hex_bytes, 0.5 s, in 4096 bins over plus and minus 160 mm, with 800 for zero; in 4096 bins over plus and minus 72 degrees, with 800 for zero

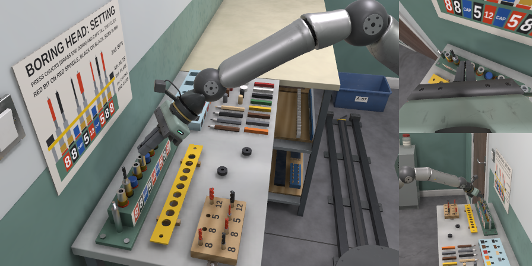R -144 531 669, -73 65 -23, -29 0 96, 3. Base. Camera 1515, -1 59 81, 100 2 0

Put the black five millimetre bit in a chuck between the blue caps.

8498C78AC800800800FFB800800800
